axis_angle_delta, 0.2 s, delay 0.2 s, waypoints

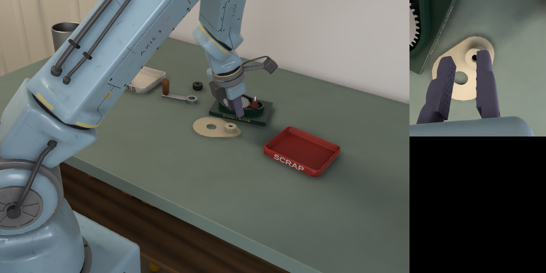R 564 -89 63, 29 -19 -94, -55 -83 0, 24. Base. Camera -187 -410 527, 73 39 -55, 50 -86 6

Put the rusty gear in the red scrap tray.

position: 7.3 0.2 2.0; rotation: -0.83 0.54 0.12 0.4
base: 0.0 0.0 0.0
